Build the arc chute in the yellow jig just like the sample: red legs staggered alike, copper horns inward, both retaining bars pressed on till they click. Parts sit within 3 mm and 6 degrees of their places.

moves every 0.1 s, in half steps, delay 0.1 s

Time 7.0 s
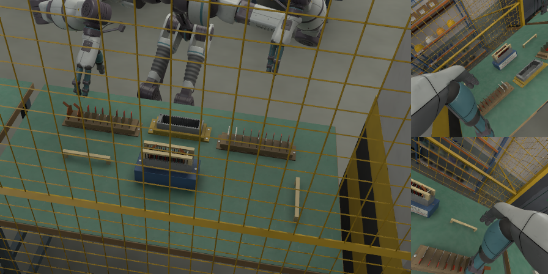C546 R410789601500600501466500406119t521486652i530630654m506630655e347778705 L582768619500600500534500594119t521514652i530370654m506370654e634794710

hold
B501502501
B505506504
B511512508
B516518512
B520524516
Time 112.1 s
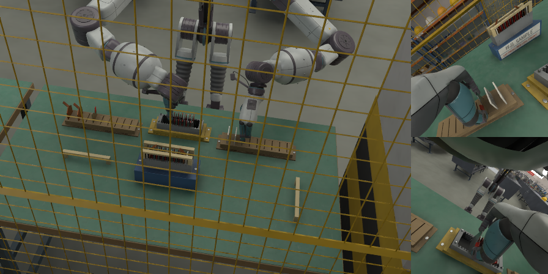C546 R484826605500600503516497599029t522524653i522591655m509555580e402760646 L557835585501600500515500599029t521477653i522409655m508446590e657792676

R500528500 Lm500500496
R500528500 Li501507499m500500496
R500524500e502506501 Lm500500496
R500516500e501500498
R500508500 Lm500500496
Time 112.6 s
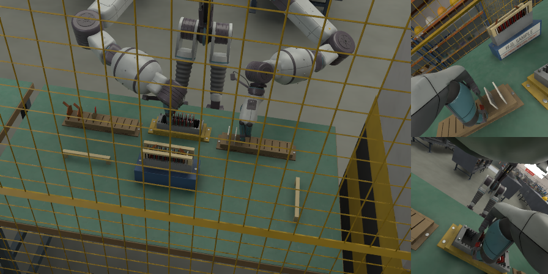C546 R484833605500600503516497599029t522524653i522591655m509555580e402763647 L557836585501600500515500599028t522476653i522409654m508446584e657792676

hold
R500500500 Lm500499498
R500502500
hold
Lt500495500i500505500
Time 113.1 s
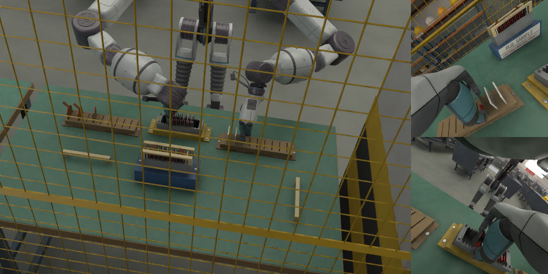C546 R484834605500600503516498599029t522524653i522591655m509555580e402763646 L557835585501600500515500599028t522476653i522409654m508445580e657792676

Lt500498500i500502500
Lt500501500i500499500
hold
Lt500501500i500499500
Lt500501500i500499500
Lt500503500i500497500
Lt500507500i500493500m500501504
Li500493500m500500507
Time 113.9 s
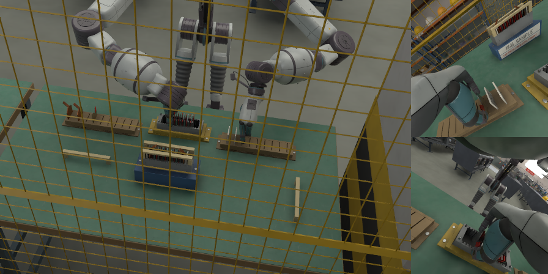C546 R484834605500600503516498599029t522524653i522591655m509555580e402763646 L557835585500600500515500599032t521478653i522406655m508445580e657792676

Lm500501509
Lm500500507
Lt500501500i500499500m500500505
Lm500500503
Lm500500502
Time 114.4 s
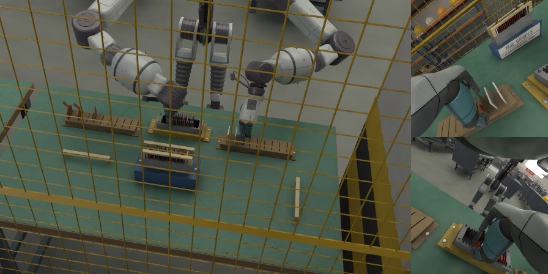C546 R484834605500600503516498599029t522524653i522591655m509555580e402763646 L557835585500600500515500599041t521485653i522400655m508446590e657792675

L498500499502500501500
hold
Lm500500501
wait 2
L499500502500498500500
hold
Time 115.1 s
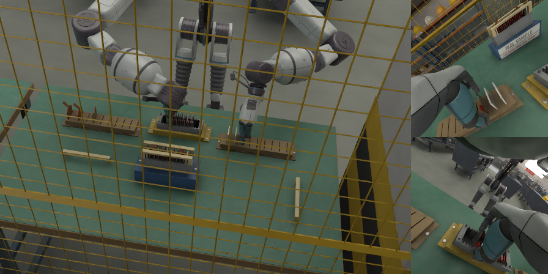C546 R484834605500600503516498599029t522524653i522591655m509555580e402763646 L557835585500600500515500599042t521485653i522399655m508446593e656792675

hold
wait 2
Lt500496500i500503500
Lt500493500i500507500
Lt500490500i500510500
Lt500489500i501511500
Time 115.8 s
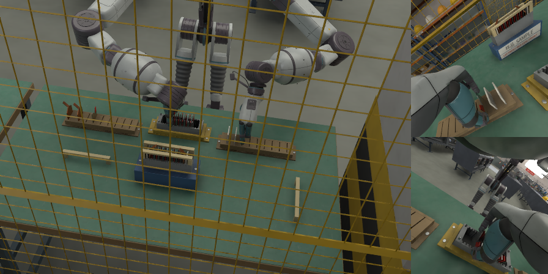C546 R484834605500600503516498599029t522524653i522591655m509555580e402763646 L557835585500600500514500599035t521481653i522404655m508446593e656792675

Lt500497500i500503500m500500499
Lt500495499i500505499m500501496
hold
Lt501493499i501507499m500500496
Lm500500496
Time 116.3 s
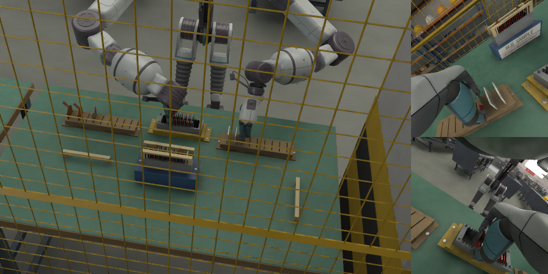C546 R484834605500600503516498599029t522524653i522591655m509555580e402763646 L557835585500600500514500599028t521476653i522409655m509447590e656792675

Lm500500496
Lm500500496
Lm500500496
hold
Rt500503500i500497500 Lm500499497
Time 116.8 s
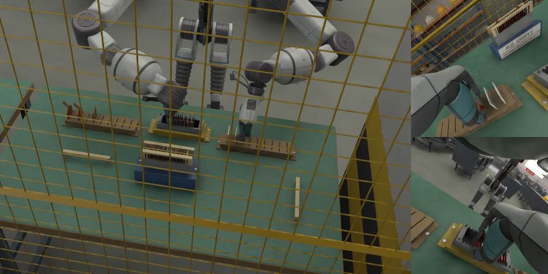C546 R484834605500600503516498599029t522524653i522591655m509555580e402763646 L557835585500600500514500599028t522476653i522409655m509446583e656792675

Rt500499500i500499500 L501500498
R500494500i500501500 L501496498
R500482500t500499500 L500488500m500499498
R498468499i500501500 L500474500
R497458501500502500500t500499500i500501500 L500458500
R490464503500512500500t500495500i500506500m500500501 L500448500
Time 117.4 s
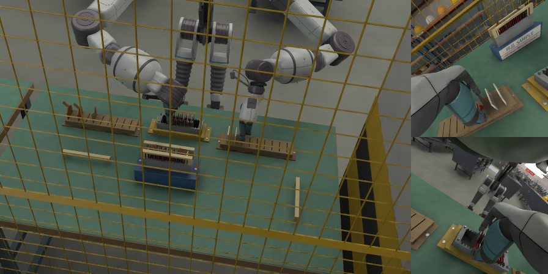C546 R484831605500600502516498599031t521522653i522593655m509555580e402762646 L557833585500600500514500599028t522476653i522409655m509445580e656792675

R480478503500524500500t500492500i500509500m500499506 L500442500
R465492501500538500500t500494500i500507500m500500507e451494532 L497444501500500500500
R452498502501552498500m500500508e433496549 L495446502
R440500504499566497500t500499500m500500507e415500567 L486456503
R431502507498576499500e404502584 L469468507
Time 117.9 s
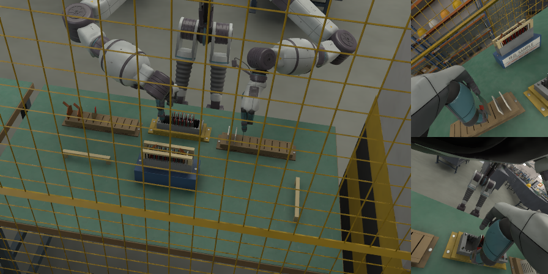C546 R477825605500600502542498591042t521516653i522601655m509555587e391759653 L556818585500600500514500599029t522476653i522409655m509445580e657787671

R422502505498586499500e395500600 L452482513
R414498504499596497500e393494616 L438492516
R409500506499602497500m500500501e395488632 L425500521500500500500
R405498507499606497500e403478640 L413498523
R406500508496604499500e416476639 L408500525
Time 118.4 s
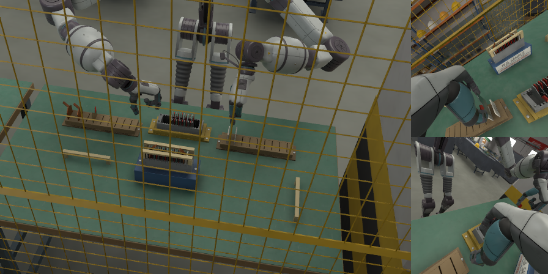C546 R457825607500600501595500531042t521515653i522601655m509554592e365758680 L543814588499600500514500599029t522476653i522409655m509445580e647792663

R411502507496600499500e430472631 L408502525
R418498506496594499500e446468618 L411500522500500500500e424526454
R426498507496586499500e460472600 L416500520e427522457
R433498505498578499500 L421498520e429520463
R436500504498574499500 L423500521502500501500e428522469
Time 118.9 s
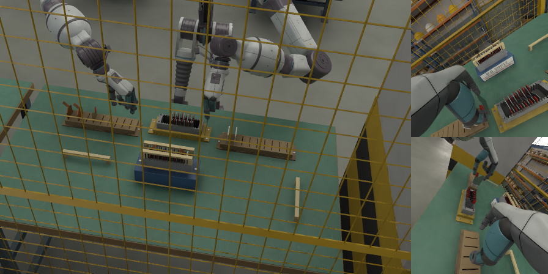C546 R434825608500600501583500444042t521515653i522601655m509554593e348750712 L518813595499600500514500599029t522476653i522409655m509445579e627800651

R436498504497574501500e484502567 L423500519e428518471
R435500506497574501500e489520560 L421502520e425518472
R435502506497574501500e491516548 L420500522499500502500e422518473
R436498502497574501500 L420498522e424514476
R444500501499566502500 L431500517e430510481
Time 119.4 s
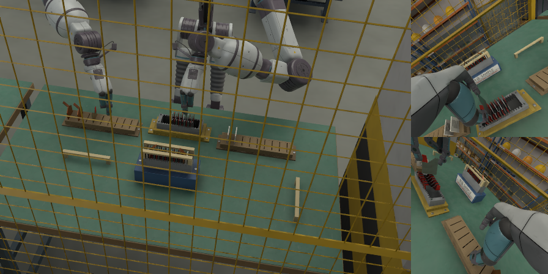C546 R417825610501600501528501404042t521515653i522601655m509554593e344751728 L497814600498600501514500599029t522476653i522409655m509445579e607806643

R454500501499554504500 L441500513e441506485
R467512502499538504500 L459506510e462506493
R480524501499522502500 L475514507e479508498
R491534501499510502500 L490522504e495510507
R498542499501504503500 L497532501e506514513
